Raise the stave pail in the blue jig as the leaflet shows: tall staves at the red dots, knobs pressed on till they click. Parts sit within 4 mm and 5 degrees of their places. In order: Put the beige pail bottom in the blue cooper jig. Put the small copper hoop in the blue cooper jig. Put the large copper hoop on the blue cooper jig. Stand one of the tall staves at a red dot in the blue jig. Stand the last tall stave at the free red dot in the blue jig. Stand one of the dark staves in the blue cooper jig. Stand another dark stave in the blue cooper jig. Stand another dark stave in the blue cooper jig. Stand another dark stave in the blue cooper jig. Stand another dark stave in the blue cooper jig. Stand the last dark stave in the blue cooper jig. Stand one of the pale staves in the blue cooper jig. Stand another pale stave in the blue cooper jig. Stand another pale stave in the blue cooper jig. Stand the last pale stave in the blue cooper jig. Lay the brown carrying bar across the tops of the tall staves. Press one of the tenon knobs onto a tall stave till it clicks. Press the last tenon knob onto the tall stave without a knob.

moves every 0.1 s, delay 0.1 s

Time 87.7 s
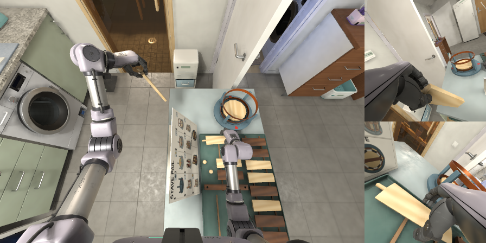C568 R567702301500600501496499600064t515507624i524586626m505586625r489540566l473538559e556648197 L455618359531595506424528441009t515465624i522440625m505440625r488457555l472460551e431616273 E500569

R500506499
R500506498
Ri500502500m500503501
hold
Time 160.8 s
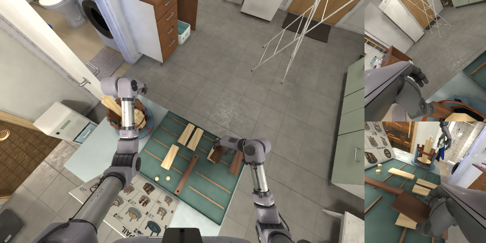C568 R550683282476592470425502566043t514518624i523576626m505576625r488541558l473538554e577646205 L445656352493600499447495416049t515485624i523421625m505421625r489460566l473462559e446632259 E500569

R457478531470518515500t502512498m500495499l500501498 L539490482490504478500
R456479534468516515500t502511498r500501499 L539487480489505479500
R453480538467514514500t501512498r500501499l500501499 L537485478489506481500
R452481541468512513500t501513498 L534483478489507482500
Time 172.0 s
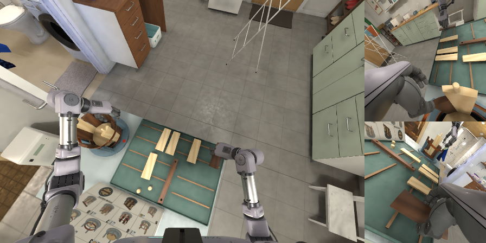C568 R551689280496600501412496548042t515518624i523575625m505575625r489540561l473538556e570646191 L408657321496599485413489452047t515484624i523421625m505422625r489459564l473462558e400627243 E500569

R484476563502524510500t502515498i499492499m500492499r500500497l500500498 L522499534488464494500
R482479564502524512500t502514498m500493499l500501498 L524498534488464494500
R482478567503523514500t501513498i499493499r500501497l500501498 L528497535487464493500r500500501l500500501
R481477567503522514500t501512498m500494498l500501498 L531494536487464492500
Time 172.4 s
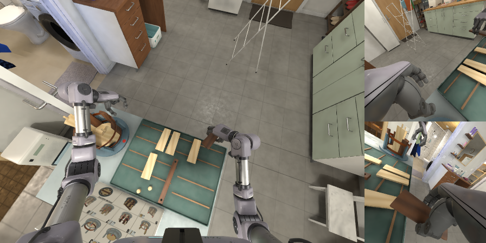C568 R544680307481598508435481573043t515517624i523575625m505575625r488540558l473538553e561648208 L419656335517594470446483417050t515485624i523420625m505421625r489460566l473462559e412627255 E500569

R480478565503520514500t501511498i500494499l500501498 L533492537487464492500
R479477563503518515500t501510499m500495499r500501499 L536490537487465492500
R479476563503517515500r500502499l500501499 L539488538487465492500
R477474562503515515500t501513498m500494499l500501499 L542486539487465492500
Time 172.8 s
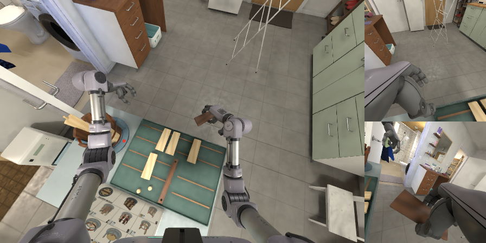C568 R535670334464591518462468587043t515516624i523575625m505575625r488542556l472539551e552646227 L435651350545583468490469405050t515485624i523420625m505420625r489460566l473462560e426623266 E500569

R476474561503514515500t501514498 L544483538487464492500
R475473560502513515500 L546479537488464492500
R473471559502512515500t501513498 L549476538488464492500
R471470559503511515500 L552473537489464492500
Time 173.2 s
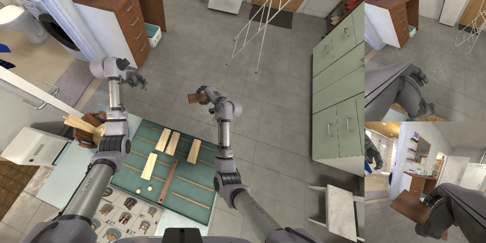C568 R524658360449581528486460591043t515517624i523575625m505575625r488543556l472540551e544639245 L455642367568571483532451419050t515485624i523420625m505420625r489460566l473462560e443615276 E500569

R471471558503510514500 L553470534490465492500
R472472556503510513500 L553468529492466493500
R474473552503509512500 L553467526494468494500
R480480538502507509500t501512498m500495498 L548479521496475495500
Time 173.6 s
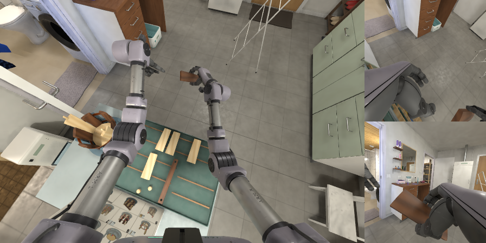C568 R512645384438569538506456590043t515517624i523575625m505575625r488543556l472540551e539626263 L477629380577563510559437448050t515485624i523420625m505420625r489460566l473462560e460603282 E500569

R489489522501504505500 L540494514497484497500
R495497508m500495499 L525504506499493499500
R498500502501501500500t501513498m500494499 L513505503
R500500500501501500500t501515498i500493499
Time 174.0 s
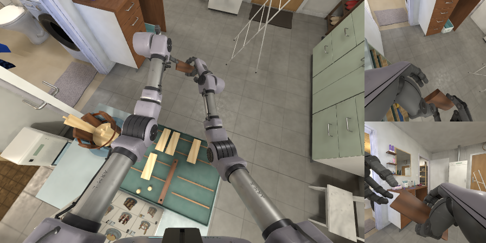C568 R509642390437566541512456589043t515517624i523575625m505575625r488543556l472540551e537621268 L489628385576562520564435459050t515485624i523420625m505420625r489460566l473462560e468597283 E500569

hold
Rt501514498 L500500500
hold
Rt502512498i500494499 Lt500498500i500501500m500501500
L503502500t500495500i500505500m500505500
L506504500500499500500t500492500i499508500m500508500
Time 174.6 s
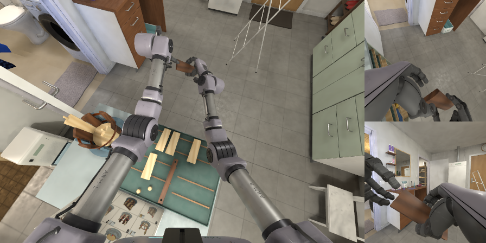C568 R509642390437565541512455589043t515517624i523575625m505575625r488543556l472540551e537621267 L489628385576561520563435459048t515485624i523421625m505421625r489460566l473462560e468597283 E500569

Rt501512498 L509506501t500490500i499510500m500510500
Rt501513498 L509507502t500490500i499511500m500511500
L508506502t500491500i499511500m500511500
L507505502t500491500i499510500m500511500
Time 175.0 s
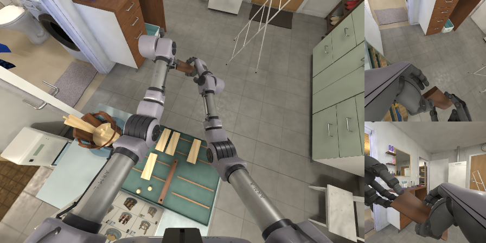C568 R509642390437565541512455589043t516517624i523575625m505575625r488543556l472540551e537621267 L493631386576561521564435459025t515473624i522433625m505433625r489460566l473462560e469596283 E500569

L505503502t500492500i500504500m500505500
L503502501t500498500i500504500m500504500
Lt501497499m500503499
Lt502485494i499509497m500509496r500500497l500500498
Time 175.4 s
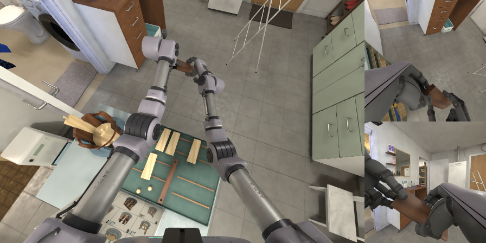C568 R509642390437565541512455589043t515517624i523575625m505575625r488543556l472540551e537621267 L495632386576561521564435459013t514468624i522440625m505440626r489460566l473462560e470595283 E500569

Lt503474489i499512495m500513493
Lt503476490m500512494r500500497l500500497
Lt503477491i499512496m500513494r500500497 B499500501
Ll500500498 B494500508
